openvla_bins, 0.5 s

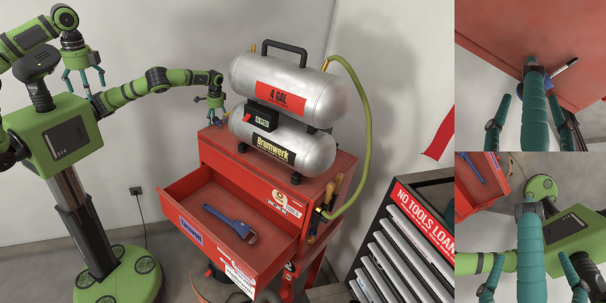R -452 -192 930, 0 79 61, -55 51 -66, 102. L -58 -159 1440, 0 76 65, 31 62 -72, 72. Camera 1113, 0 -80 -60

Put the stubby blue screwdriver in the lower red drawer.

128 128 128 128 128 128 255 128 127 127 128 128 128 72
